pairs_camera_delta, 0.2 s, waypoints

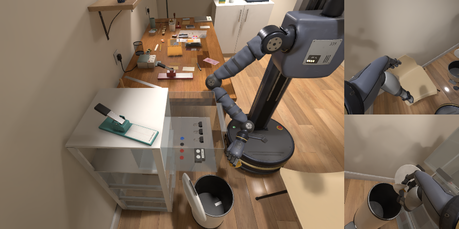R 338 276 903, -12 88 45, -58 31 -75, 0, tips 19 41 106, 20 52 107, 6 45 62, -10 43 56, -22 42 51. L 601 -164 440, 5 70 71, 6 -71 70, 96, tips 15 12 123, 21 -106 124, 4 -106 125, -13 -107 122, -28 -104 102. Camera 1416, -5 -70 -71

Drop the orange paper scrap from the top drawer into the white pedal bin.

R: position x=-23 y=+47 z=+16 rotation rx=+2.7 ry=-1.5 rz=+1.2 thumb thumb_x=+1 thumb_y=+10 thumb_z=-5 index index_x=+1 index_y=-9 index_z=-7 middle middle_x=+0 middle_y=+0 middle_z=+0 ring ring_x=+0 ring_y=+0 ring_z=+0 little little_x=+0 little_y=+0 little_z=+0 | L: position x=+0 y=+0 z=+0
